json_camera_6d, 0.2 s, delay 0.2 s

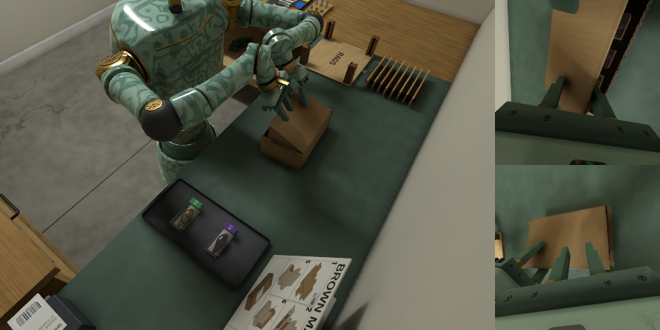R 122 -160 894, 46 51 72, -41 85 -33, 28. L 174 -211 995, 40 73 55, -75 -9 66, 46. Base. Camera 817, 0 -57 -82
{"right": {"position": [0.122, -0.160, 0.894], "rotation": [0.785, 0.143, -0.602, -0.411, 0.848, -0.335], "gripper": 0.028}, "left": {"position": [0.174, -0.211, 0.995], "rotation": [-0.527, 0.677, -0.514, -0.750, -0.088, 0.655], "gripper": 0.046}, "base": [0.000, 0.000, 0.000]}

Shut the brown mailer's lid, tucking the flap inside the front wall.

{"right": {"position": [0.121, -0.143, 0.918], "rotation": [0.783, 0.142, -0.606, -0.413, 0.847, -0.334], "gripper": 0.028}, "left": {"position": [0.173, -0.207, 1.001], "rotation": [-0.527, 0.681, -0.507, -0.747, -0.087, 0.659], "gripper": 0.045}, "base": [0.000, 0.000, 0.000]}
